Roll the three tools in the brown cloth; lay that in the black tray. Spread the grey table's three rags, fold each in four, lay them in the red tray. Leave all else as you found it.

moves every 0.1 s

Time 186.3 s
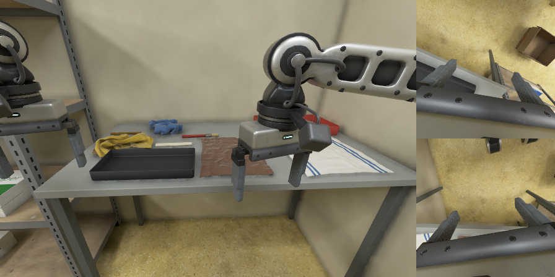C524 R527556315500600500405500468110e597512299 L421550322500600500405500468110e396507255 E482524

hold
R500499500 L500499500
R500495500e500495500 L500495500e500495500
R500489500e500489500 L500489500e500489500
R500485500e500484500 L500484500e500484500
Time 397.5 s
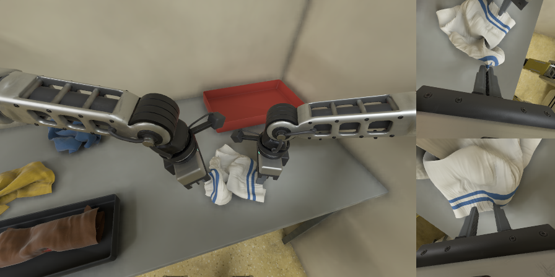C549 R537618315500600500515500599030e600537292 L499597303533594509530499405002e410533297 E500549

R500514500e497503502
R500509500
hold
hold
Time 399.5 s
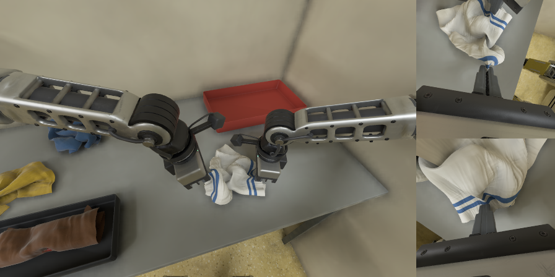C549 R538621315500600500515500599000e600537292 L499597303533594509530499404002e410533297 E500549

R500488500
R500486500501501500540
R499489501500501500540
R498492502500500500540
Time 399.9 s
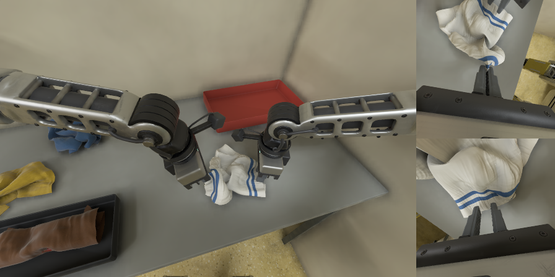C549 R538616315500600500516500599037e601535292 L499597303533594509530499404002e410533297 E500549

R498496501500499500519
hold
hold
R500500500
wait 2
R498504500500499500497
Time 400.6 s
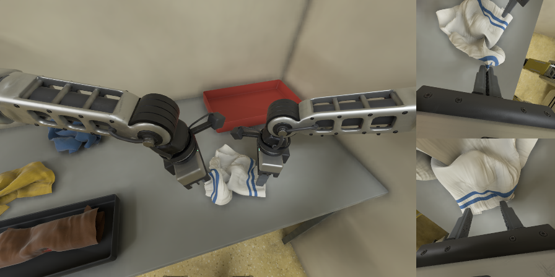C549 R537615315500600500515500599056e600535292 L499597303533594509530499404002e410533297 E500549

R495509501499497500500
R493512501499495499496
R493513501499495500493
R493512501499495500500
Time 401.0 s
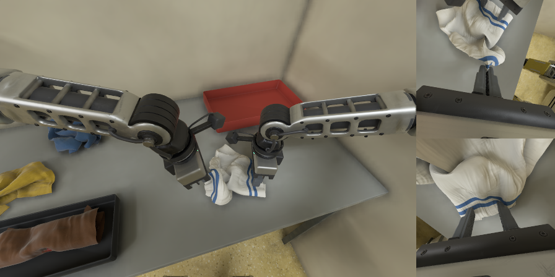C549 R535619316500600499509501600046e597537294 L499597303533594509530499405002e410533297 E500549

R494510501500496500500
R496505500500497500500
hold
hold
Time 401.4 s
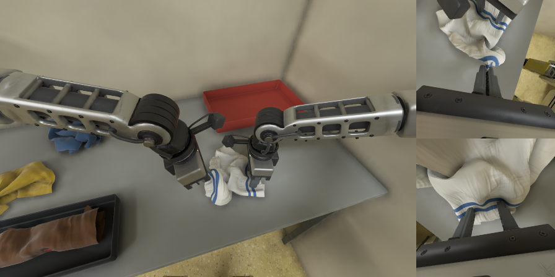C549 R533621316501600498505502600045e595538295 L499597303533594509530499404002e410533297 E500549

R500503500500500500497
R500503500500500500490
hold
R501503500500500500495
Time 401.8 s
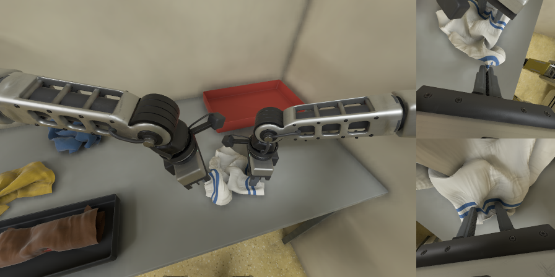C549 R533621316501600498505502600036e595538295 L499597303533594509530499404002e410533298 E500549

hold
R501503500500500500494
hold
R501503500500501500494
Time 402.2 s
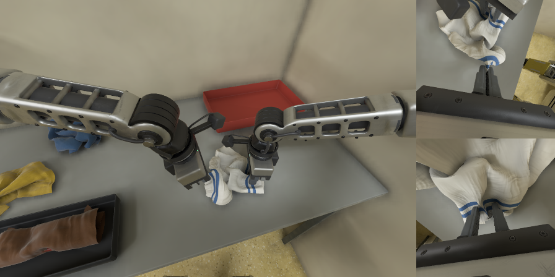C549 R533621316501600498504502600026e595538295 L499597303533594509530499404002e410533298 E500549

hold
R501503500500500500494
hold
R501503500501500500495
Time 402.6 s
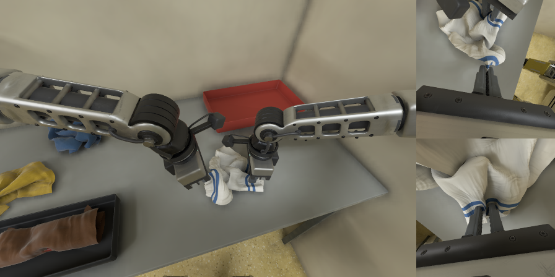C549 R533621316500600498504502600015e595538295 L499597303533594509530499404002e410533298 E500549

hold
R501503500500500500495
R501503500500501500495
hold
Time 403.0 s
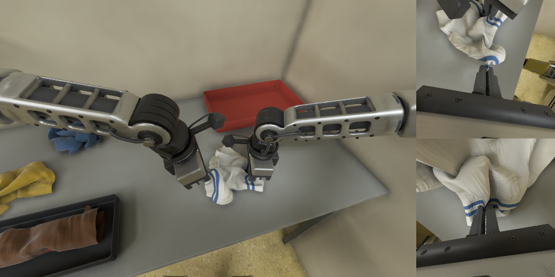C549 R533621316500600498505501600005e596538295 L499597303533594509530499404002e410533297 E500549

hold
hold
R501503500500500500490
hold
hold
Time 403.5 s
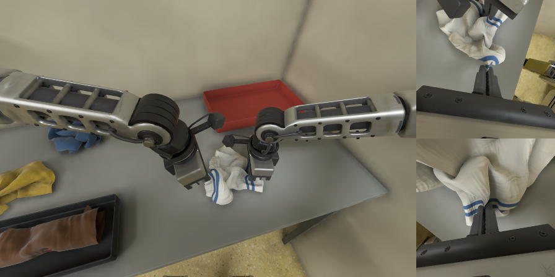C549 R533621316500600499505501600004e596538295 L499597303533594509530499404002e410533298 E500549

R501497500500499499500 L496499500499501502500
R501491501500497499500 L491497499499501503500
R500484502500496500500 L488495499499500504500
R499480502500496500500 L486495498499500505500
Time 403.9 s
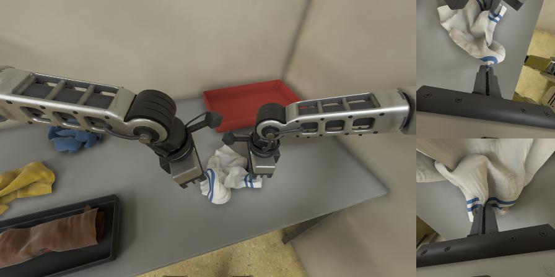C549 R533618316500600499501501600003e596536295 L496596302529595508529499404002e408531297 E500549

R499478502501495500500 L485494499499501505500
R499476503501495500500e502493499 L483494499499501505500e493488496
R499475503501495500500e502484500 L482493499499501505500
R499475503500495500500 L482492500499501506500
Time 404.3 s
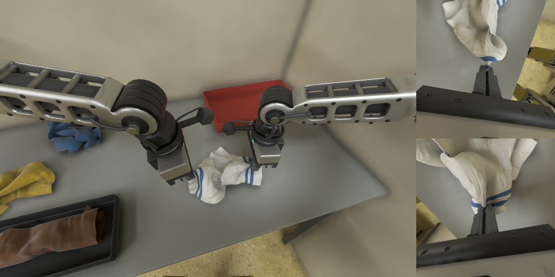C549 R532607317500600500494500600003e597531294 L489593302522597506528500404002e405527295 E500549

R498474505500495500500 L481490501498501505500
R496473506500495500500 L480487502499500505500
R492470508501495500500 L477484503499500505500
R490468509501496500500 L476482505499501505500
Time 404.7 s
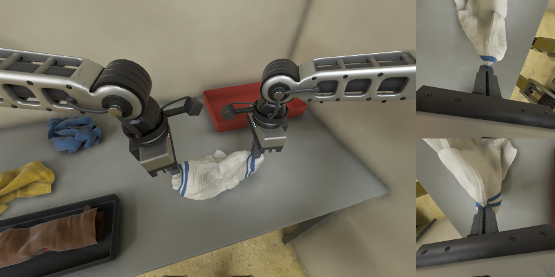C549 R531595320500600501487499599003e596525295 L480587302515599504528500404002e401522291 E500549

R488466511501496500500 L474479507500501505500
R487467512501496500500 L474478508500501505500
R486468513501496500500 L475478510500500505500
R485470514501496501500 L476479512500500505500
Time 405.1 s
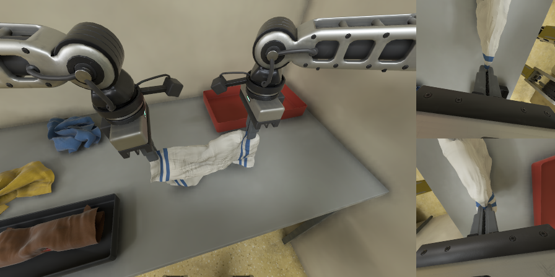C549 R525581325500600502481498598003e592519297 L469578306508600504527502404002e395518286 E500549

R486474515501497501500 L479481513500500504500
R488478515501498500500 L481483514500500503500e494490492
R489482518502498500500 L484485518501500503500
R489485520503498500500 L485487521502500503500
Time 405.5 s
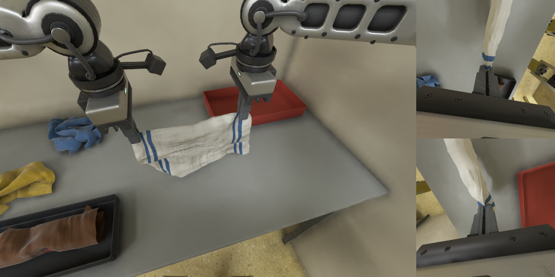C549 R520572332499600504477496597003e586515299 L461571312503600504527503404002e392515282 E500549

R489487523503498501500 L485489525503500503500
R488486526503499501500 L484489529503500503500
R488488527503499501500 L485489531503500503500
R488489527504499501500 L486490531503500503500
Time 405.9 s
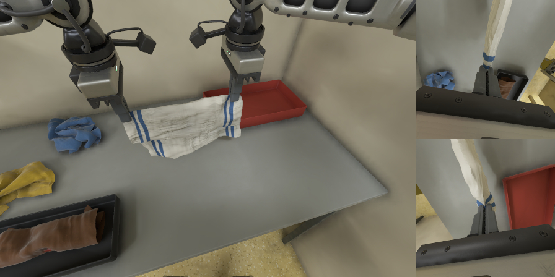C549 R515566342498600508475492597003e578513302 L454566324499600508526508404002e393514283 E500549

R490490526504499501500 L487491530503500502500
R491491524504499501500 L487492528503500502500
R492493521 L489493524503500502500
R493494517503500500500 L492495518
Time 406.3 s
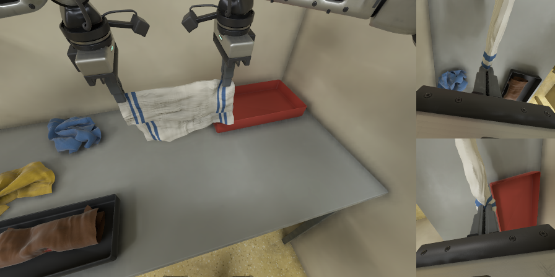C549 R510562352497599512474488596003e571513303 L449562335497599512526512404002e394513284 E500549

R496497509 L495497510502500501500
hold
R501500500
L500500500
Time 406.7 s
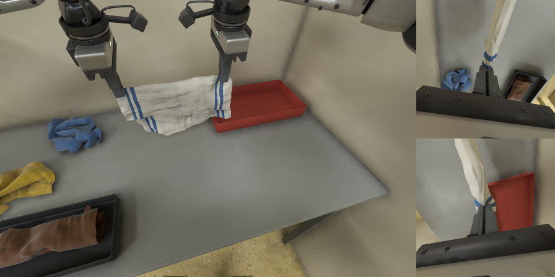C549 R509562354497599514474486596003e569512304 L448562338496599513526514404002e395513285 E500549

hold
hold
hold
hold
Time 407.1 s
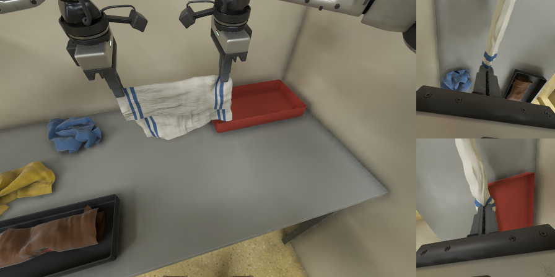C549 R509562354497599514474486596003e569512304 L448562338496599513526514404002e395513285 E500549

hold
hold
hold
hold
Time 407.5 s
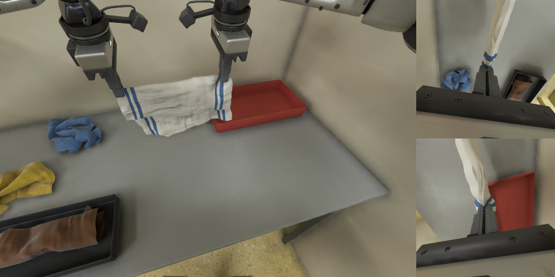C549 R509562354497599514474486596003e569512304 L448562338496599513526514404002e395513285 E500549

hold
hold
hold
hold
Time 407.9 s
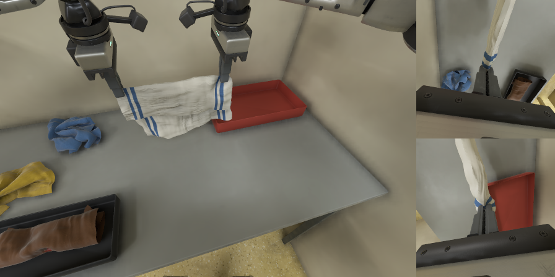C549 R509562354497599514474486596003e569512304 L448562338496599513526514404002e395513285 E500549

hold
hold
hold
hold
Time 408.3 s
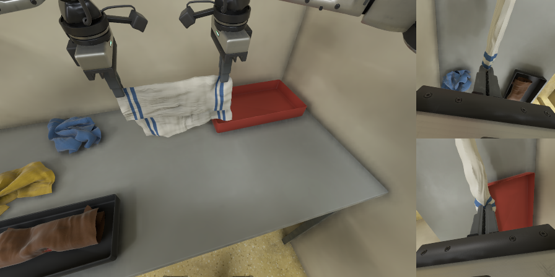C549 R509562354497599514474486596003e569512304 L448562338496599513526514404002e395513285 E500549

hold
hold
hold
hold
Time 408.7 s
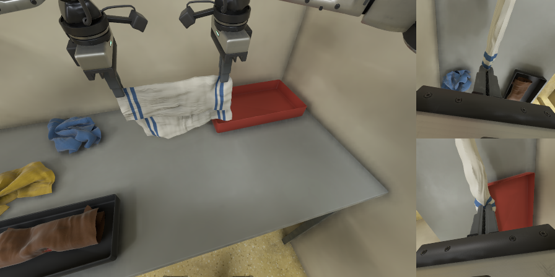C549 R509562354497599514474486596003e569512304 L448562338496599513526514404002e395513285 E500549

hold
hold
hold
hold
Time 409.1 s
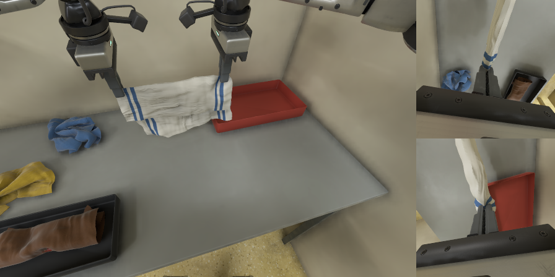C549 R509562354497599514474486596003e569512304 L448562338496599513526514404002e395513285 E500549

hold
hold
hold
hold
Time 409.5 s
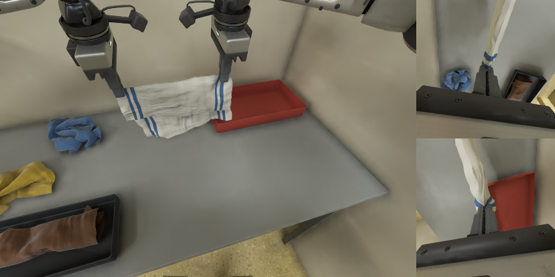C549 R509562354497599514474486596003e569512304 L448562338496599513526514404002e395513285 E500549

R492501505501500500500 L492502504501500501500
R484503510502500501500 L484503509502500501500
R478505513504500501500 L477505513503500501500
R477506514504500501500 L475506514504500501500
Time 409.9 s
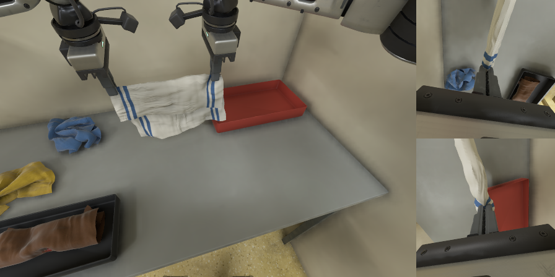C549 R503563358496598517475482595003e563513305 L441563342495598516526517405002e393514283 E500549

R480507512504500501500 L479507512504500501500e492502492
R485508508 L485508508
R494513501502500500500 L493512501
R500518495 L499518495
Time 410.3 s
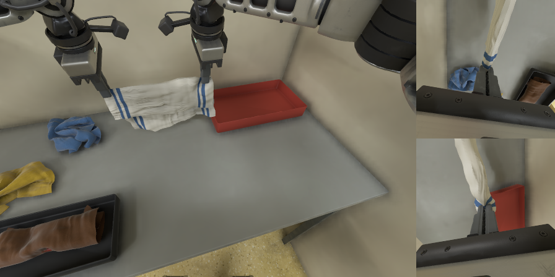C549 R497567361495598521475479594003e557515306 L436568344494598519526520405002e390515281 E500549

R504523490 L503523489
R505525487e514505500 L504525486
R505523483 L504523483
R505519480499500500500 L504521481
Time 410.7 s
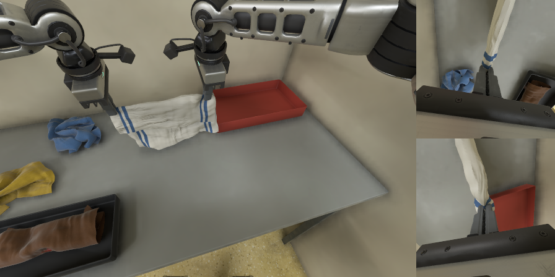C549 R499577354495598521475479594003e563518306 L437577338494598519526520406002e388519279 E500549

R506517478498500500500 L505519478499500500500
R507516477498500499500 L506518476
R507515476498500499500 L506516475498500500500
R507514476498500499500 L506516475497500499500
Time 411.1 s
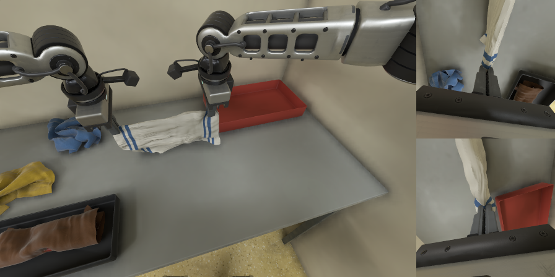C549 R502584345496598518475481595003e569520305 L440585328495598517526518405002e385522276 E500549

R507513476498500499500 L507515476
R507512475497500499500 L506514475498500500500
R507511474497500500500 L506513474497500500500
R508510474497500499500 L507513474497500499500e498502497
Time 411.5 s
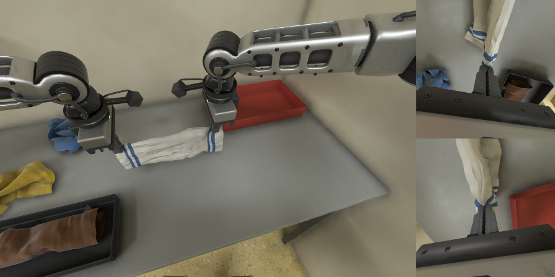C549 R505589334496599515474485595003e574521304 L443591317496599514526515405002e384525274 E500549

R507510476497500499500 L506513476497500499500
R506510479497500499500 L505512479497500499500
R505510484497500499500 L504512483496500499500
R503509490496500499500 L502511489496500500500
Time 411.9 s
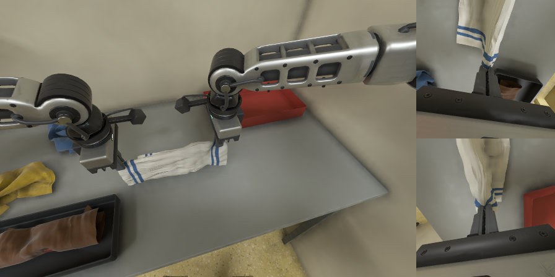C549 R507594326498599510474490596003e577523304 L445596309497600509526510404002e383527273 E500549

R501510496496500499500 L500512496496500500500
R500511501497500499500 L499512502497500499500
R499511505497500499500 L498511505497500499500
R499511507496500499500 L498511507496500499500
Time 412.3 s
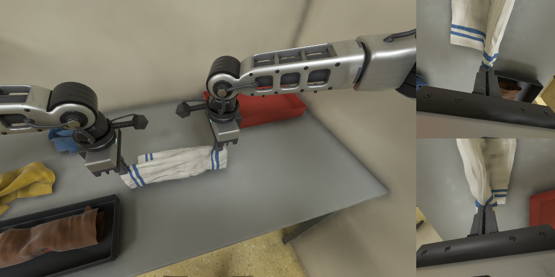C549 R507598326499600505474495597003e575526304 L445601309499600504526505404002e384528274 E500549

R499512509496500499500 L498511509496500499500
R498512510496500498500 L497512510496500499500
R497515511495500498500 L496515511495500499500
R497519513494500498500 L495517513493500499500
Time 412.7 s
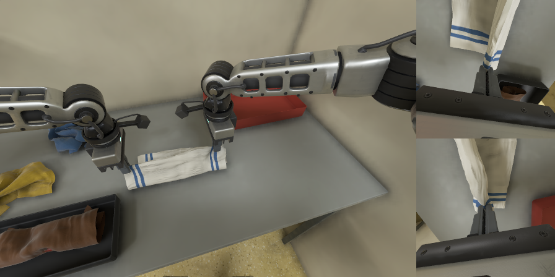C549 R506604330501600498474503597003e571530306 L444607314501600497527497404002e385531277 E500549

R497522516493500498500 L496519515492501499500
R496522516493500498500 L496519516493501498500
R497518513494500499500 L496515514494500498500
R498512510496499499510 L496510511496500499510
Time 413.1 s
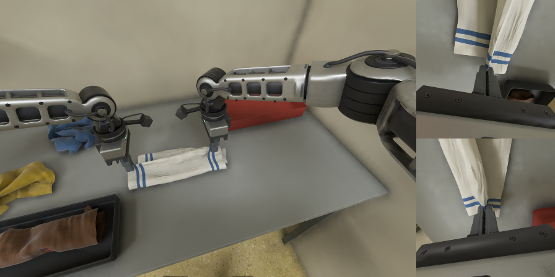C549 R504612336503599488475512596003e562537306 L442614319503599487526487404002e389534281 E500549

R499506507 L498505507498500500500
R499502504499500500513 L499502504499500500522
L500499502
R499498500 L500498501501500500500
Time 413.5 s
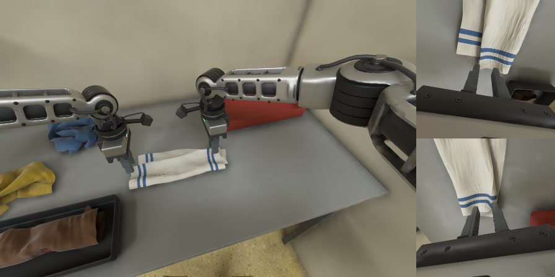C549 R504613337504599486474514596025e559538306 L442615321503599486526486405024e390535283 E500549

R500495498502500500500 L501494499502500500500
R501491496504500501500 L501490496504500501500e495490496
R502486493506500502500e516486500 L502484493506500502500e492488493
R503483491507500502500 L503481491507500502500
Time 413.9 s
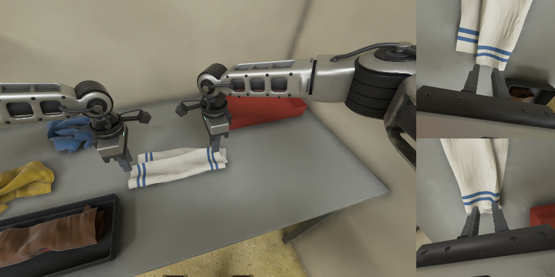C549 R504608335502600493474507596025e563535306 L442609318501600493526493404024e388532281 E500549

R502483491507500502500 L502481491507500502500
R502488492506500502500 L502485492506500502500
R501493496 L501491496
R500497499501500500500 L501497499501500500500
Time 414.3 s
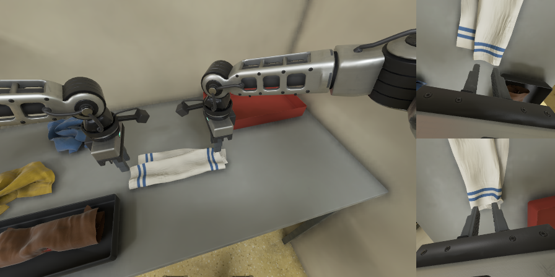C549 R505604333500600500474500597025e569530306 L443604316499600500526500404024e386529278 E500549

R499500500
L500500500
R501501499500500500492 L500501499500500500492
R503505494 L501505495
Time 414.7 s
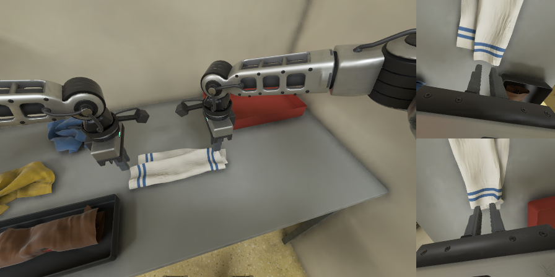C549 R505604332500600500474500597017e569530306 L443604316499600500526500404016e386529277 E500549

R506511489500500500491 L503511490500500500491
R508515484 L504515486
R509517483500500500494 L504517485500500500495
R508517485 L504517486
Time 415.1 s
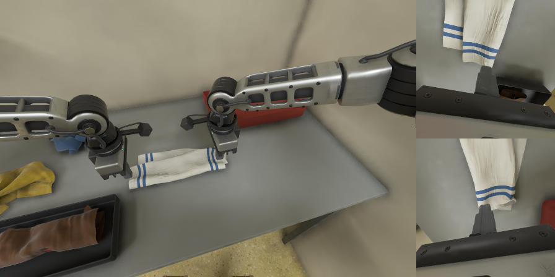C549 R509611326500600500474500597000e573532305 L445611310500600500526500404000e385532277 E500549

R507517489 L503516489
R504516493 L502516493
R502515496 L501516497
R501515499 L500515498
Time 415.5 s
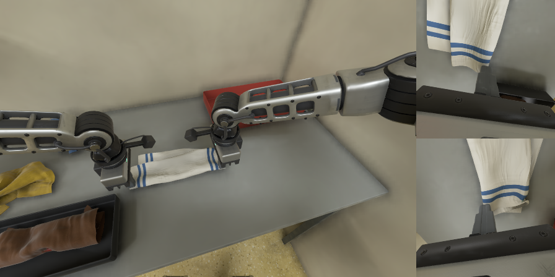C549 R510617323500600500474500597000e575535304 L446617307499600500526500404000e386535277 E500549

R500515499 L500514499
R500511499 L501511499
R501507498 L501507498
R503504494 L502504494
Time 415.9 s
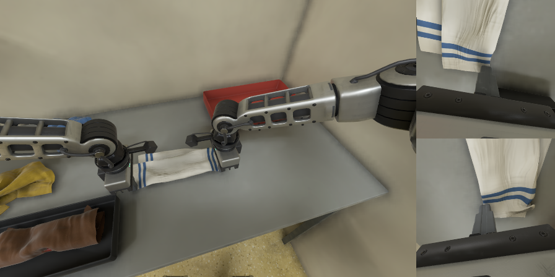C549 R510621323500600501474499597000e574538304 L446621307500600500526500404000e387537278 E500549

R505503489 L504502490e501500501
R508503484 L507502484e500499501
R510503480 L509502480
R511502476 L510502477
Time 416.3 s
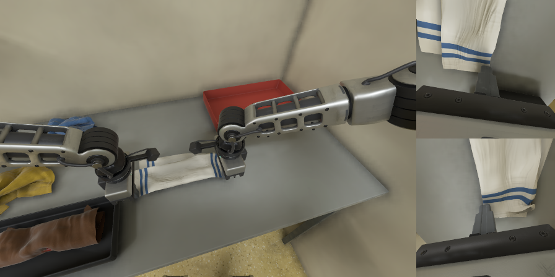C549 R513621316500600501474499596000e578537303 L449621300500600501526501404000e387537278 E500549

R511502476 L510502477
R510503479 L509502480
R508503484 L507502484
R505503490 L503502490
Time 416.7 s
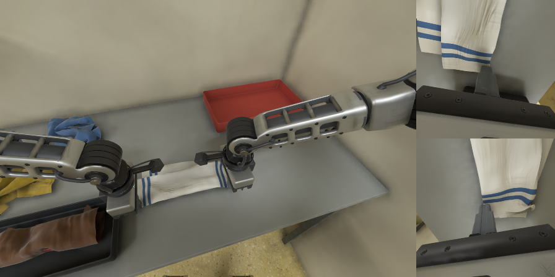C549 R517621309500600501474499596000e582537302 L453621293500600501526501404000e387538279 E500549

L501502495
hold
hold
R501496498499498499510 L500495499499502500510
R501489498499496499500 L500489499499504500500
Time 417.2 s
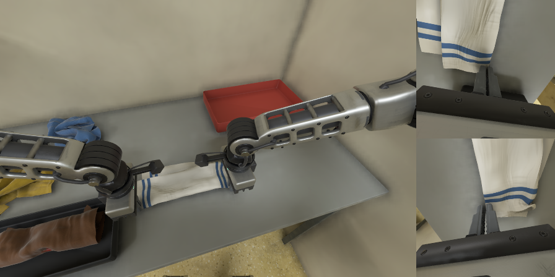C549 R517620308501600501472500596010e583537301 L453619292500600500525500403010e387538279 E500549

R500485500499495500500 L500485500500506500500
R500486500500493500503 L499486500500507500503
R500490500500492500500 L500490500500508500500
R500494500500491500500e498491501 L501495500500509500500
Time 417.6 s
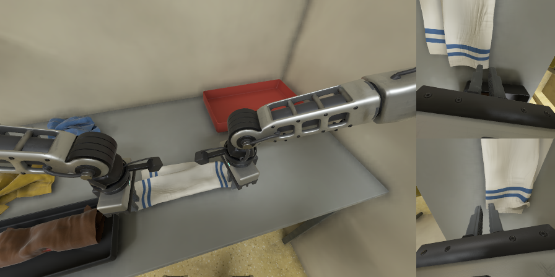C549 R517615308500600500462500593013e584533301 L453615292500600500514500401013e386535278 E500549

R500497500500490500500e498493501 L501497501500510500500
R499498500500489500505 L501498501500511500505
R499498500500488500500 L501498500499512500500
R499498500500486500500 L502498500499514500500
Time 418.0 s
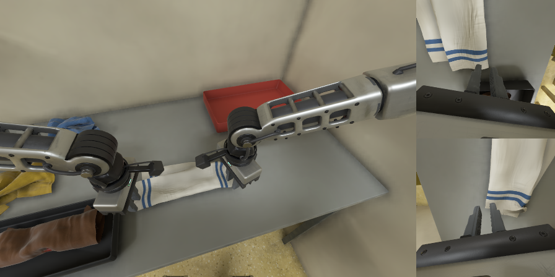C549 R517614308500600501447500585018e583531302 L453614293500600499497499400018e387535278 E500549

R498498500500485500500 L502498501500515500500
R498499500499485500504 L502498501500515500504e504496504
R498499500500484500500 L502498501500516500500
R498499500500483500500 L502499501500517500500
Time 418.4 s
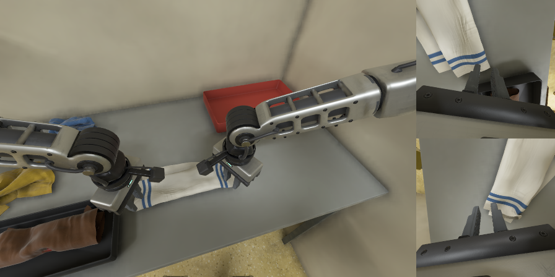C549 R516613308500600501429500570022e582531302 L454613293500600500474500403022e388533280 E500549

R498498499500483500500 L503499500500517500500
R498498500500483500504 L503499500500517500504
R498499500500482500500 L503499501500518500500
R498499500500482500500 L503499501500518500500
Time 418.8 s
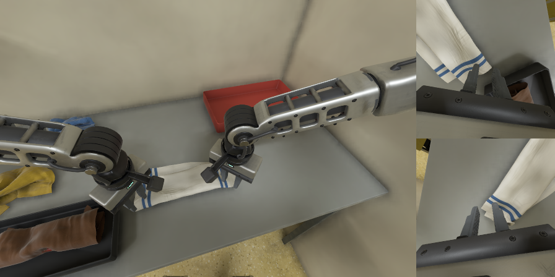C549 R515613308500600500413500549026e582530302 L455613293499600500450499414026e389532281 E500549

R497499499500482500500 L504499501500518500500e505494506
R497499499500482500503 L504499501500518500503
R497499500500483500500 L503499501500518500500
R498499500500483500500 L503499501500517500500
